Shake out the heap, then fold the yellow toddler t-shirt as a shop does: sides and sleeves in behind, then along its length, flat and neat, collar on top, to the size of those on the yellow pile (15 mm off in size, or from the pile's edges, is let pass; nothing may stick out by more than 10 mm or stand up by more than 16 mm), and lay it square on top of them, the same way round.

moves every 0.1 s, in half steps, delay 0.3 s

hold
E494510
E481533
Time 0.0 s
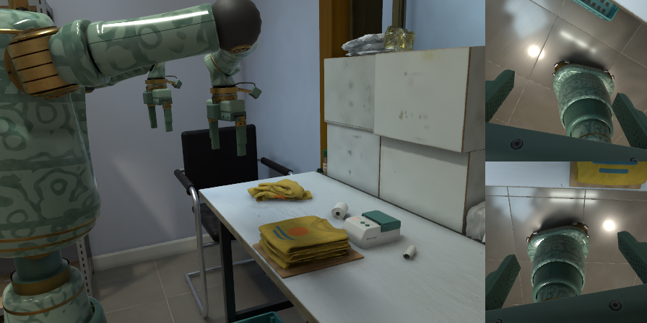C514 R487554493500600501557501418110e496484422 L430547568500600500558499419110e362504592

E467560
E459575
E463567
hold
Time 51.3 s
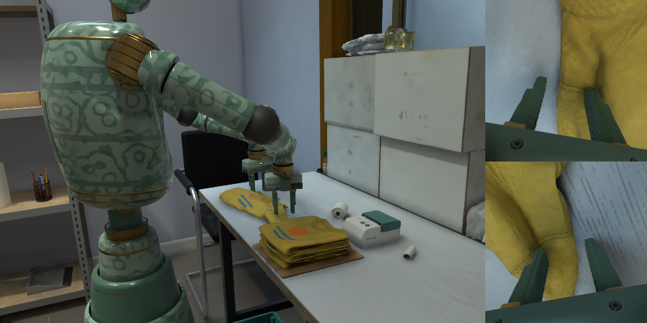C514 R526617539500600500600500507041e507535474 L509617600501600500415501447043e444541626

L497498501
hold
hold
hold
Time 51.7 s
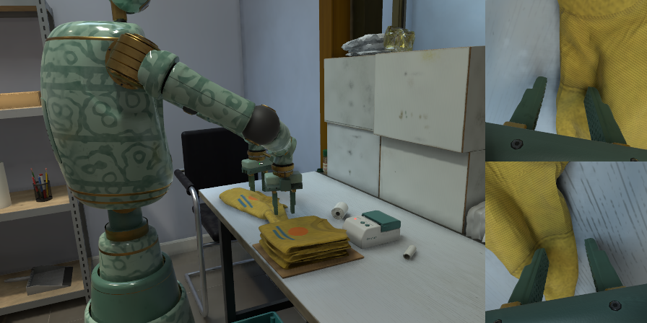C514 R526617539500600500600500507041e507535474 L509617600501600500415500447043e449532629

R500500500
R499504502 L499504497
R499508502 L499510497502500501500
R500512500 L498512499
R500512500502498501500 L500512500
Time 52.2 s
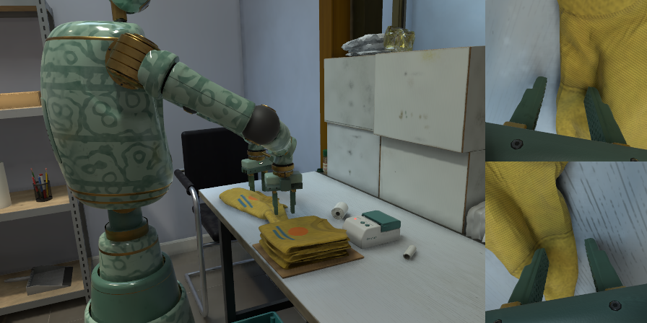C514 R526617539500600500600500507041e507535474 L509617600500600499415500447043e449531629

hold
hold
hold
hold
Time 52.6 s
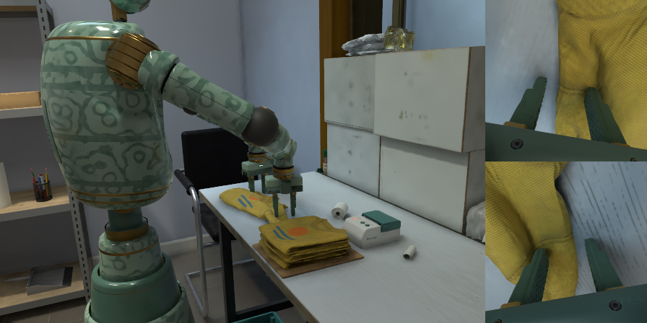C514 R526619539500600500600500507041e506536475 L509619600500600500415500447043e450533628

R500500500 L498500499
R500502500 L498502499
R498504499 L498504499
R498504499 L500504500
R500504500 L500504500
R500504500
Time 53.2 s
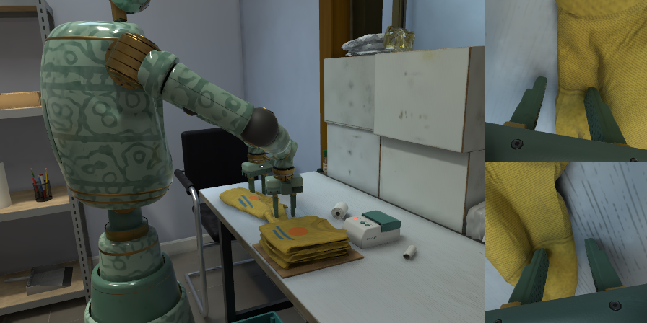C514 R526620539500600500600500508041e506536475 L509620600500600500415500447043e450533627

R500506500
R500506500500500500495 L500504500500500500493
hold
R500506500500500500493 L499504502500500500495
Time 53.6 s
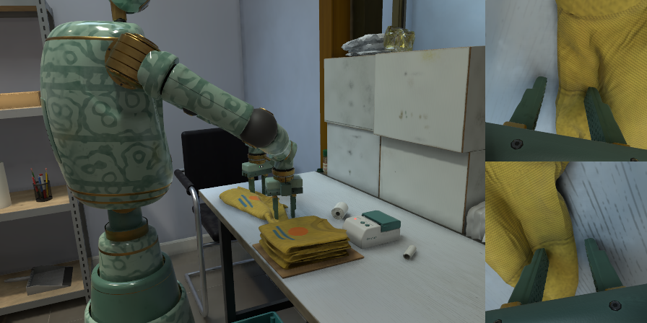C514 R526621539500600500600500508041e506537476 L509620600500600500415500447044e450533627

hold
R501504498
hold
hold
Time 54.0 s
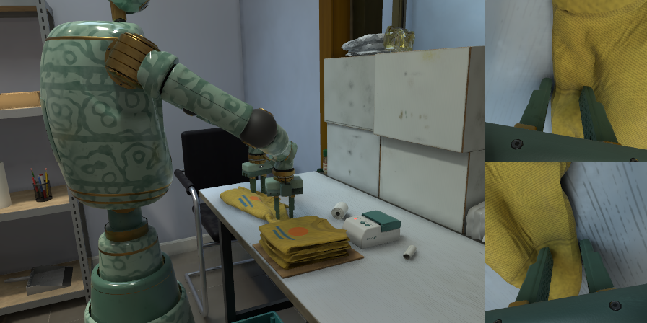C514 R526621540499600501600501507031e506537476 L509620600500600500415499447032e450533627

hold
hold
hold
hold
hold
hold
hold
L499506502
hold
L499504502
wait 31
L499506502
hold
L499504502
hold
R501506498499500497492 L499504502502500501492
hold
R499504497 L500506500
hold
R500504500500500500500 L499504502
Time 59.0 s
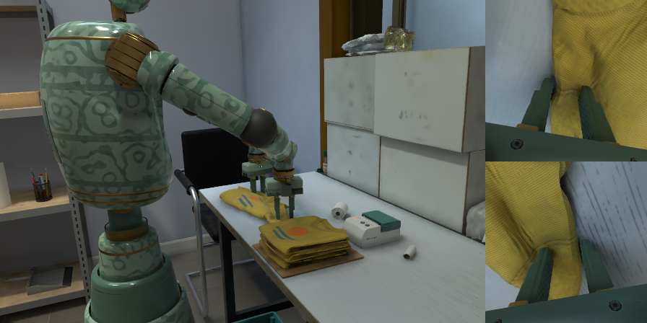C514 R526621540500600500600500507031e506537476 L509620600499600500415499447024e450533627

hold
R501506498500500500497 L499504502501500498497
R501504498500500500496 L499504502501500498506
R501504498500500500492 L499504502500500500492
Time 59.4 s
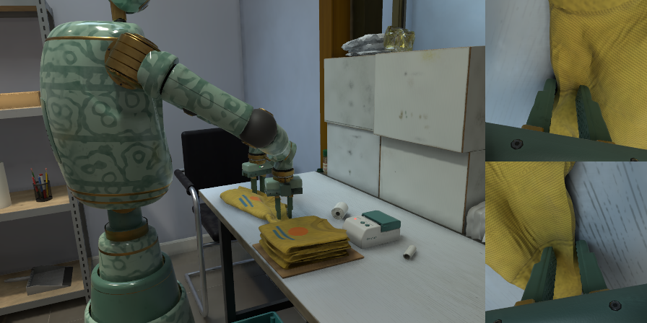C514 R526621540500600500600500507024e506537476 L509620600499600500415499447024e450533627

hold
R501504498501500498497 L500506500500498500497
hold
R501506498498500499497 L499504502
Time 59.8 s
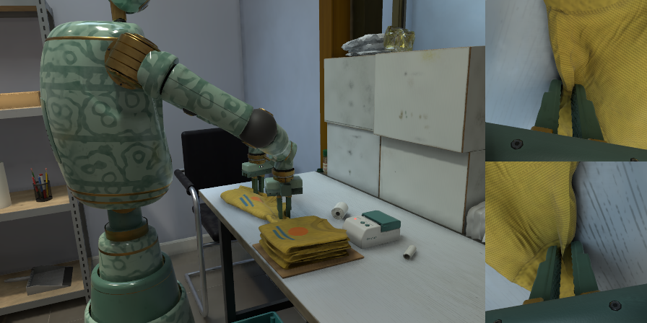C514 R526621540499600500600501508013e506537476 L509620600500600500415500447014e450533627

hold
L499504502500500500496
R501504498500500500497
L500506500500500500503
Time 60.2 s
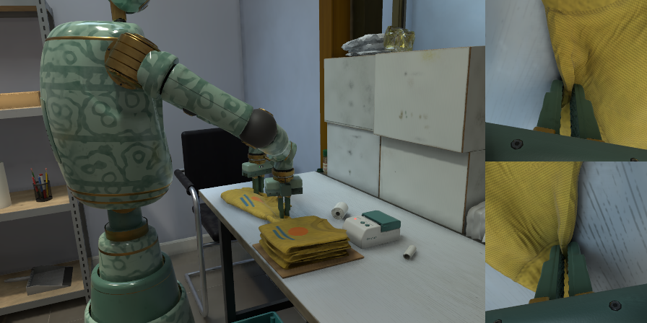C514 R526621540500600501600500507006e506537476 L509620600500600500415499447011e450533627

R499504497500500500505
R499504497500500500495 L497504501502500501494
hold
R501506498
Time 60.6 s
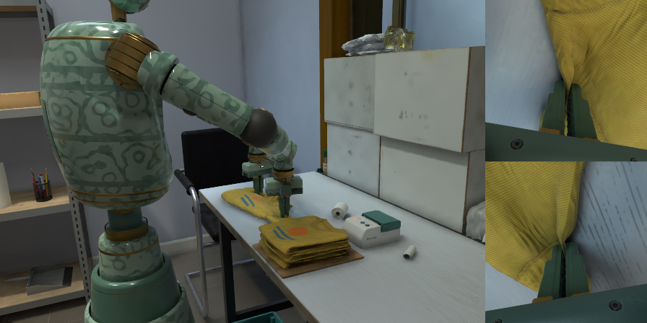C514 R526621540500600500600500508002e506537476 L509620600500600500415499447006e450533627

hold
R499504497
L500506500500500500500
hold
hold
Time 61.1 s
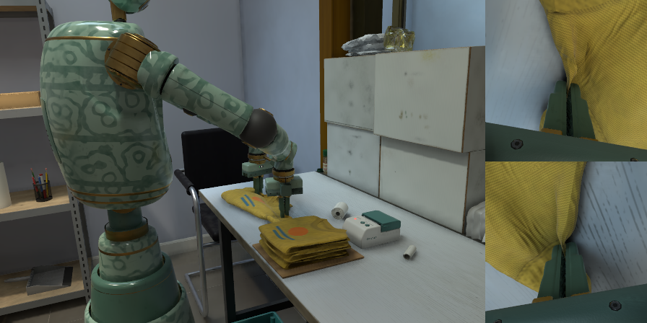C514 R526621540500600500600500508002e506537476 L509620600499600500415500447003e450533627

hold
R501498498 L497498501
R500488500 L497490501
R500474500498498499500 L497476501500502500500
R499462502 L497462501
R499456502500496500500 L497456503498502499500
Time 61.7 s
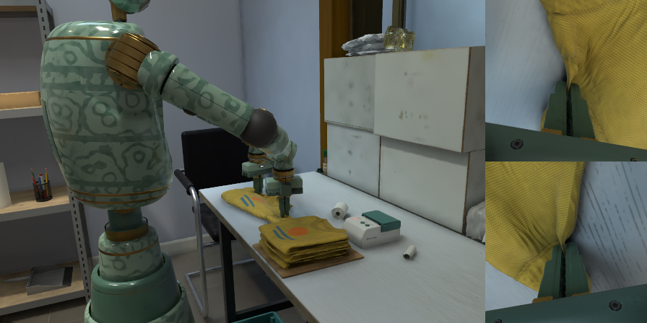C514 R526621540500600500600500508002e506537476 L509619600500600500415500447003e450533627

R499452502500496500500 L497452503501502498500
R500446504501494496500 L497446503501502496500
R500440506500494494500 L498442506502504494500
R499432508500492494500 L496434509502506494500
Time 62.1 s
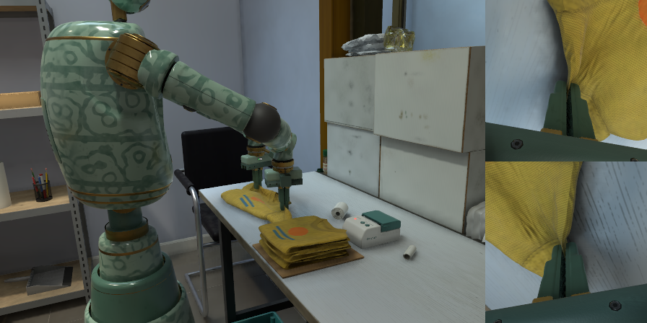C514 R526612540500600500600500510002e508534474 L509612600500600500414500448003e449530631

R500424511502492494500 L496424511502506494500
R501418513503492493500 L496420511502504494500
R501412513501494492500 L495416513502504494500
R499410513500494494500 L495414513505504493500
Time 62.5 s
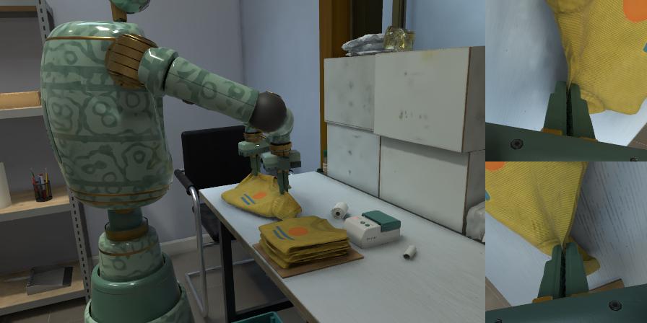C514 R526599542504600501599496515002e511527472 L508598602505600502413505451003e447523637

R500410515502492494500 L497412514505504493500
R501412513502492494500 L498414512502506494500
R501416513500492494500 L498416512502506494500
R501416513500494494500 L498418512504504495500
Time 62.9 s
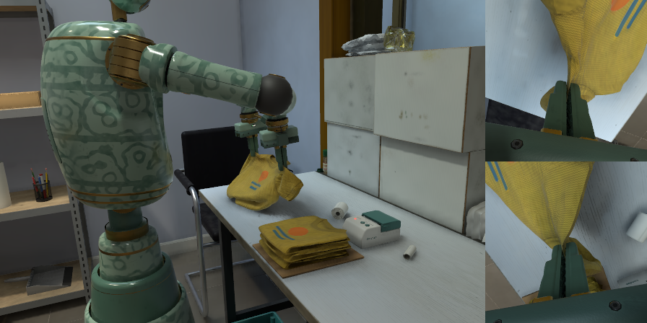C514 R527580545510599503598490520002e515518471 L507580604510599504412511454003e444513644

R504416512500494494500 L498416512504504495500
R504410512502494494500 L500412511504504495500
R504408512502494494500 L500408511504504495500
R504406512500494494500 L502406511501504496500
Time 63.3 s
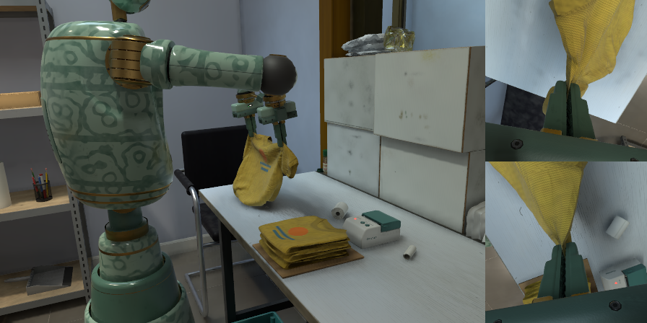C514 R527564547514599505596486524002e517507472 L507564607514599505411515457003e441503648

R506404513500494494500 L502404511502504494500
R506406513500494494500 L501408513504504495500
R504408512500494494500 L502408511504504495500
R504418512500496494500 L502416511503504497500
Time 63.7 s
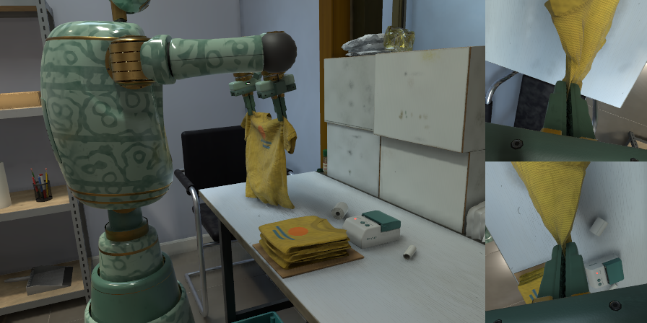C514 R529541551518598507594480529002e518495474 L507541609518598506410519460003e439492650

R505424510500496494500 L503424510503504497500
R503436508501496496500 L503436510501502496500
R502446507501496496500 L502446507501502496500
R502460505 L500460504
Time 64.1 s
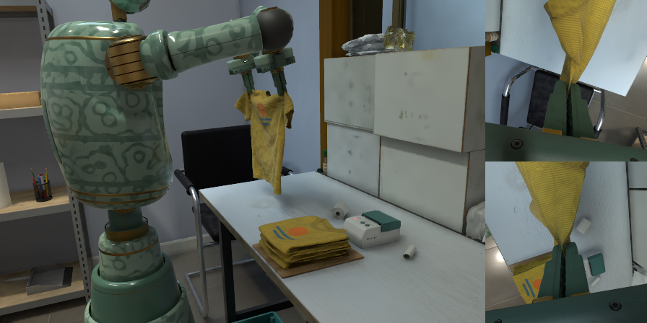C514 R530523553522597508592476532002e517482477 L507522612522597508410523464003e437482650

R500474504 L501476503
L502490501501500498500
R500496500 L500496500
L498498499
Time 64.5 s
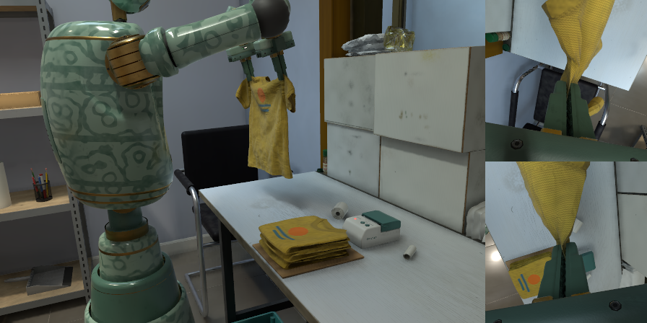C514 R530512555524597509590474534002e515475479 L508512613524597509410525465003e436476649

hold
hold
hold
hold
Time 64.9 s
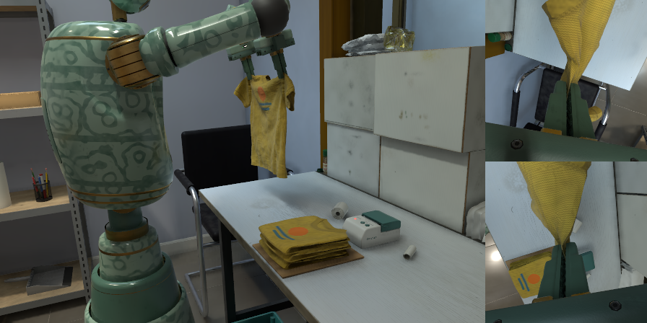C514 R530511555524597509590474534002e515474479 L508511613524597509410526465003e436475649

hold
hold
hold
hold
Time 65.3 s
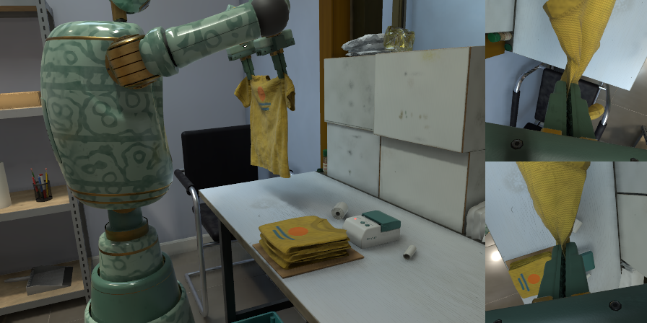C514 R531511555524597509590474534002e515474479 L508512613524597509410526465003e436475649

hold
hold
hold
hold
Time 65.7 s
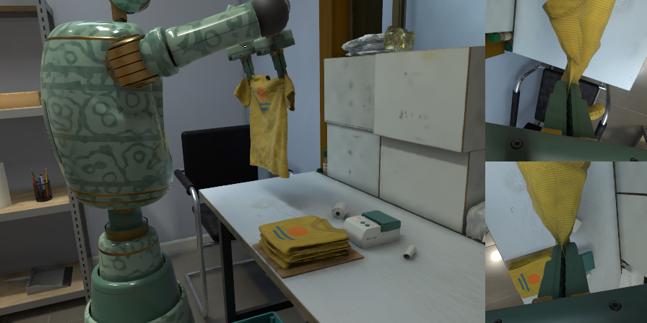C514 R531511555524597509590474534002e515474479 L508512613524597509410526465003e436475649

hold
hold
hold
hold
hold
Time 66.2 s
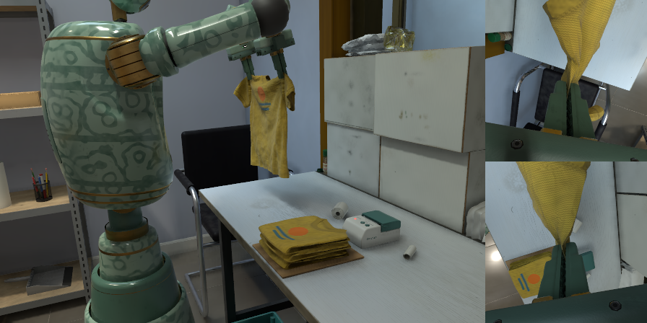C514 R531511555524597509590474534002e515474479 L508512613524597509410526465003e436475649

R501484496 L497484501
R502470494 L498470506
R504464495 L502464507
R513460501 L510460508
R539436511 L538436517
R558416521501498498500 L560416523
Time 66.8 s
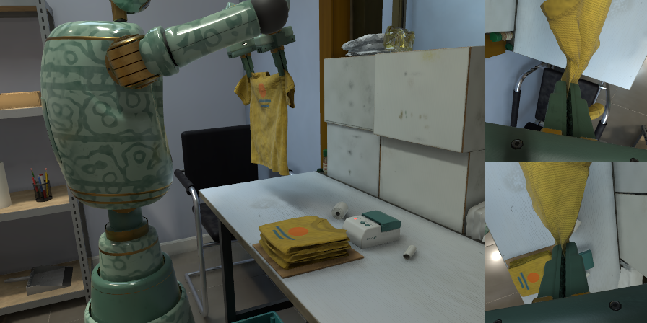C514 R531508555524597509590474534002e514472479 L508509614524597509410526465003e436474649

R543440517 L543440517
R511488504 L509488504503500499500
R468562488 L468564490
R442616477e529560449 L442616479
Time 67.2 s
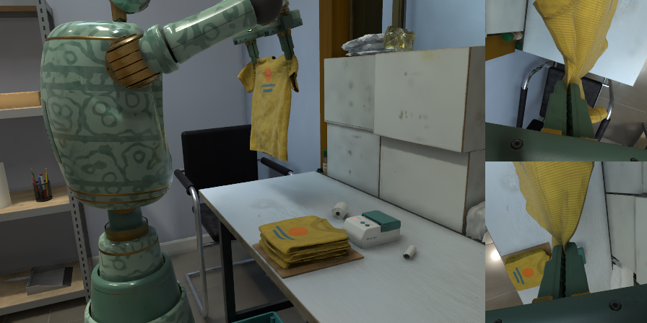C514 R538496557523597509590475535002e511466484 L515496617524597508410525465003e440467643

R455592483e521552468 L453590482
R487524495 L487522495
R529436509 L530436512
R554380521 L557382520
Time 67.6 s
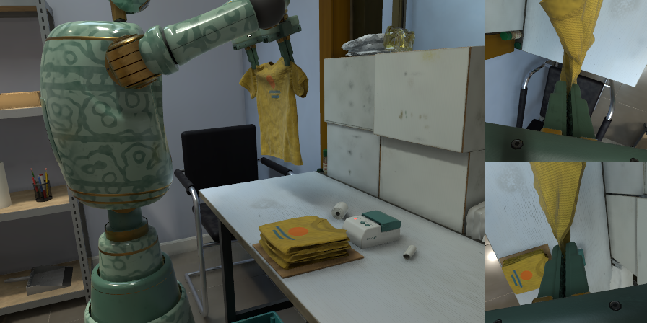C514 R534506555526596510590473535002e514472480 L511506616525596510410527465003e437473647

R541406516 L542406514
R511474504 L511474504
R480564492 L477562493
R459618484 L459616484
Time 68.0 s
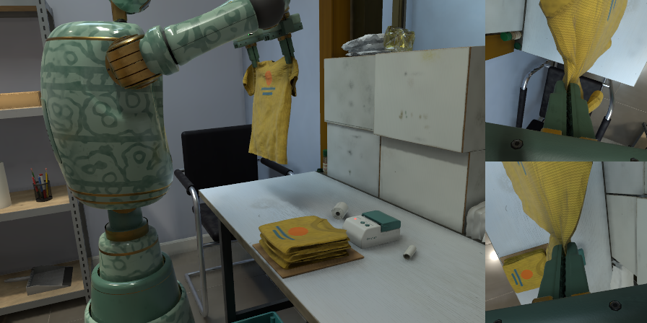C514 R538497557524597509590475535002e512467484 L515497617523597509410525465003e440468643

R468590488 L468590488
R487532495 L485532494
L494502498
hold
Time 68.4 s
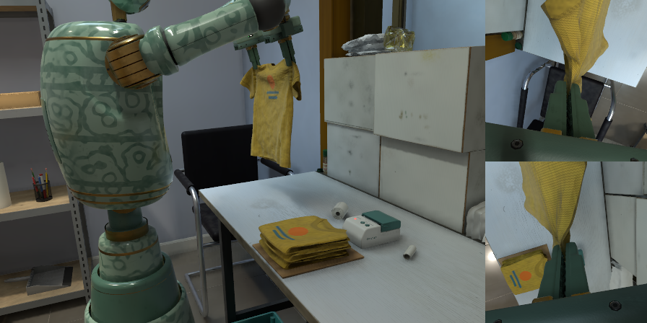C514 R536506556525596510590473535002e514472481 L512506617524596510410526465003e438473647

hold
hold
hold
hold
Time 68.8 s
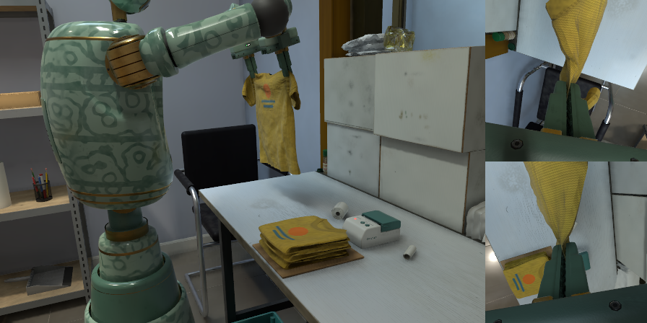C514 R534510555525596509590474535002e515474480 L511510616524597509410526465003e437475648

hold
hold
R509498504499500497500 L511500504501502496500
R524498509500498494500 L524500509504504495500
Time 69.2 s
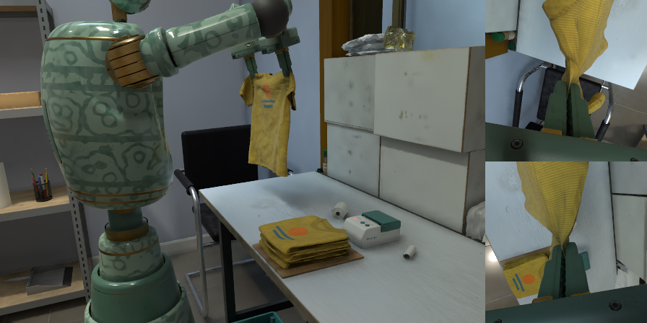C514 R535510555525596509590474535002e515474480 L511510616524597509410526465003e438475648

R543500517504498489500 L540500518506508490500
R558500523506496485500 L558500523510512487500
R567500526505494483500 L569500527512512485500
R572500530505494481500 L573500528513512484500
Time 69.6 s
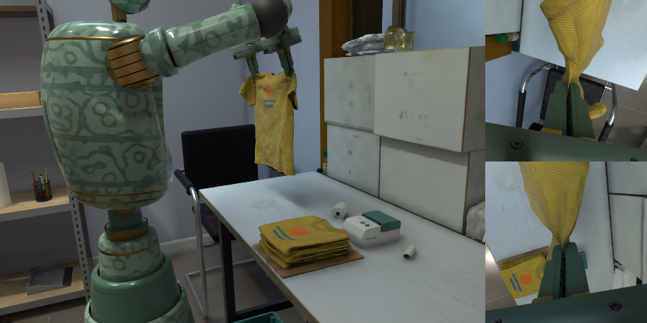C514 R537510556526596509589472535002e515475481 L513510617526596510410528467003e439476648

R572500530506494479500 L573500528512514481500
R566500528506496479500 L567502526512514481500
R561502524505496483500 L561504526512512485500
R558506523503496486500 L558506523511510489500
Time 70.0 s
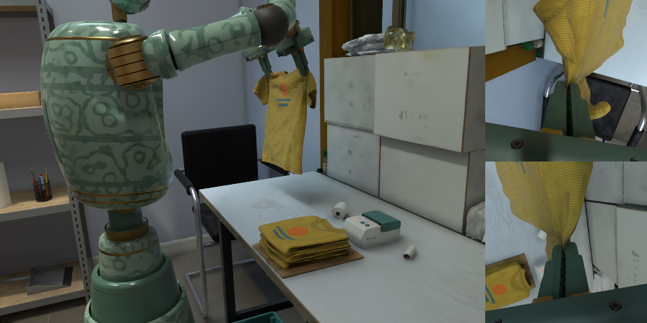C514 R551511562536592514585462537002e515480486 L527511622536592515410538477003e444480645

R560510521502496488500 L558510523508508490500
R560514523502496488500 L558514521508508490500
R557516524502496488500 L558518523510508491500
R556518522501498487500 L554520521509508493500
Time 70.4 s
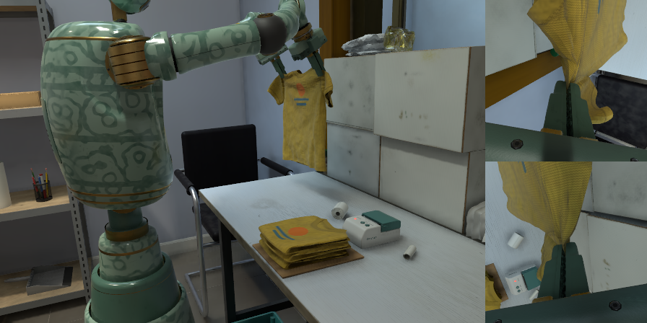C514 R564512567546587517579451538002e515484492 L541512628546587518413548488003e450485641

R549522517502498488500 L549522517509508493500
R541524516502496488500 L542524514510508491500
R530524512502496488500 L531526510508508490500
R518526509502496488500 L519526507507508492500
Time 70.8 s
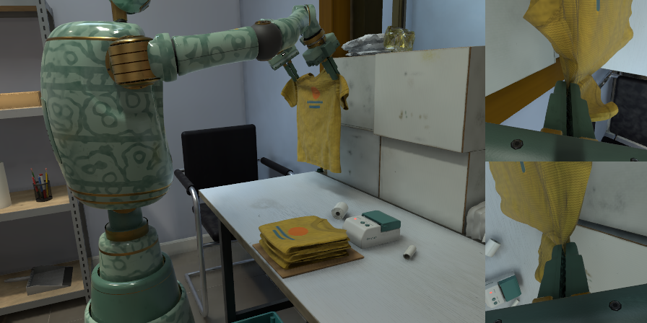C514 R577516572551584519574446540002e512487501 L553516633551584520415553496003e456489635

R506530502 L503528503507506494500
R493532497500498496500 L493532497504504495500
R481536493 L482536491e480516524
R474540490499498497500 L474540490503502499500
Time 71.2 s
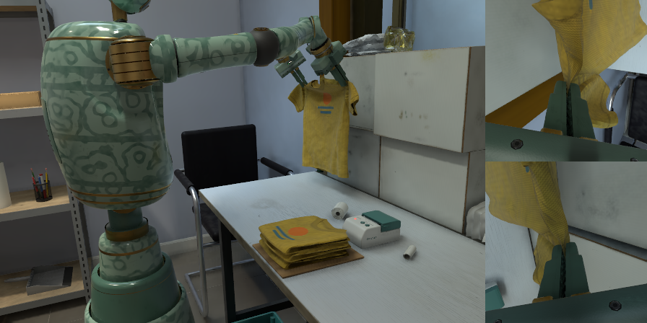C514 R583522575557579522568440541002e511490504 L560522635557580521418557504003e458493633

R468544488499498497500 L466544487503502499500
R465546486501498498500 L463546485503502499500
R461548485501498498500 L463546485501502498500
R461548485499498497500 L463546485501502498500
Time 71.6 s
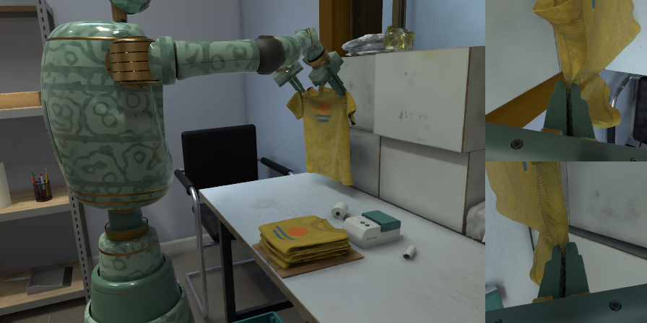C514 R581530573559578522566438542002e514496498 L557530634559578523420559507003e454497637

R461548485 L459548484
R459552484 L457550483
R453554482500500500500 L453554482501500498500
R450556480 L450556480
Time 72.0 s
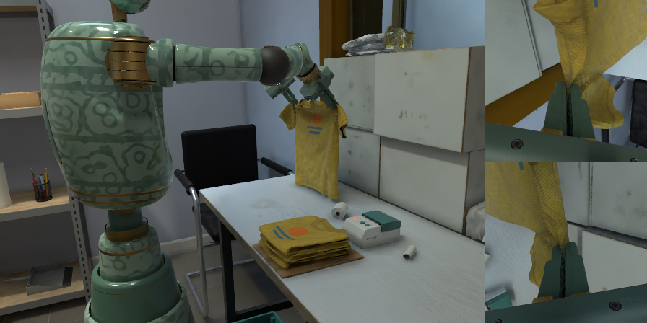C514 R573540570560576523564436543002e516502489 L550540631560576523421560509003e448503643

R446558479501500498500e499528470 L444556478
R442560477e496528471 L442558477501500498500
R440560477 L442558477
R440560477500500500500 L440558477
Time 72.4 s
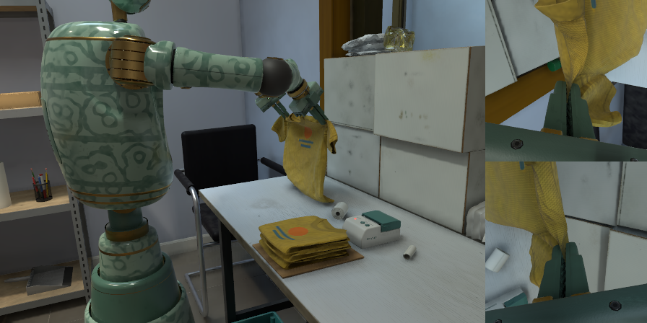C514 R565550567561576523564436543002e516509483 L541550628561576523421561510003e441509648

R442558477 L442556477
R444556478 L444554478501500498500
R446552479501500498500 L446552479
R446550479 L446550479501500498500
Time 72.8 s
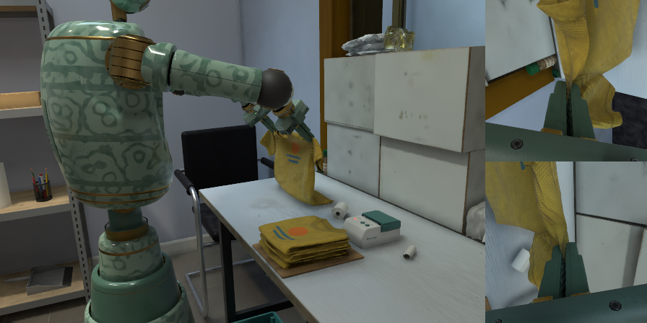C514 R553563563562575523563435543002e515516477 L529563623562575524422561510003e434515651

R450546480501500498500 L448546480501500498500e477520504
R448548480501500498500 L448546480501500498500
R448548480501500496500e487530490 L448546480501500496500
R446548479 L446546479
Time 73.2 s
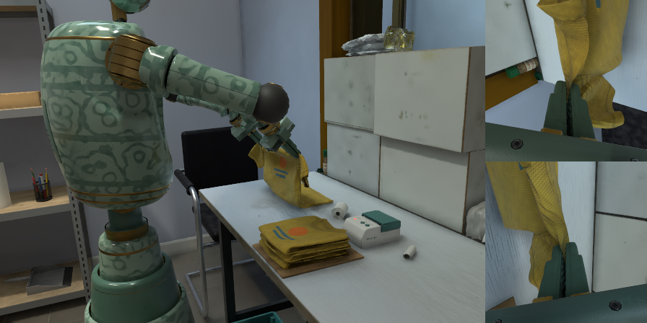C514 R539576557563574524562434542002e512524473 L516576618563574524422562510003e427522652

R446546479501500498500 L446546479501500496500
R450544480501500496500 L450542480
R455540483 L455538483501500496500
R463532485501500498500 L463532485
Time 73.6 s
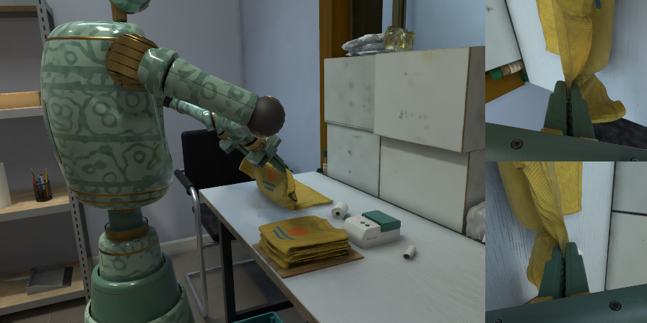C514 R528586553564573524561432542002e509531471 L505587614564573524424564511003e422527652

R474522490 L474522490
R481514493501500498500 L483514493
R491508496 L491508496
hold
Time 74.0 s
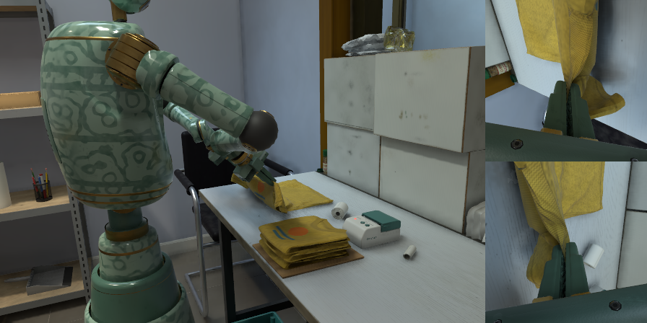C514 R519594550565571525559431541002e505538469 L496594610566571525425565511003e416533651

hold
L500498500501500498500
hold
hold
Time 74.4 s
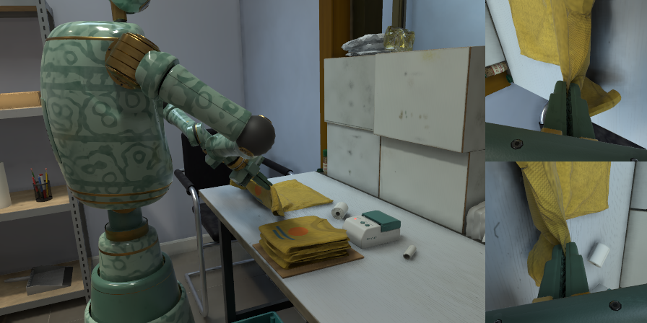C514 R516597549566571525559430541002e504540468 L493597609566571525425565511003e415534650

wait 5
R494502498 L494502498
R489504496498500499500 L489504496
R480508492497498497500 L480508492
R472512489497496497500e494508500 L472510489
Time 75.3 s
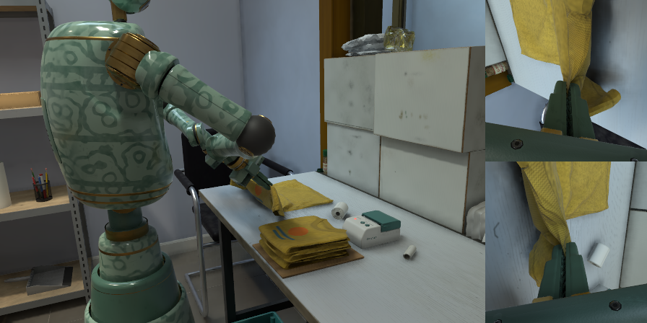C514 R516597549566571525559430541002e504540468 L493597609566570525426566511003e415534650

R466514487497496497500 L468514488501500498500
R466516487496496499500 L466516487
R466516487496496499500 L466516487
R466516487497496497500 L466516487501500498500
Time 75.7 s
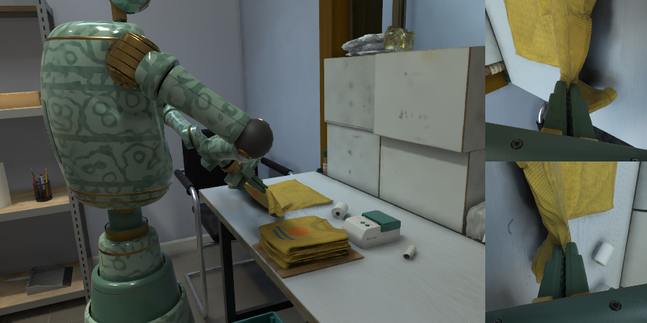C514 R512599547567570525557430543002e503542468 L488599608566570525426566512003e413535650

R466518487 L466518487e489512496
R466520487500500496500 L466518487501500496500e490512494
R468520488501500496500 L468518488
R468520488501500496500 L468520488501500496500
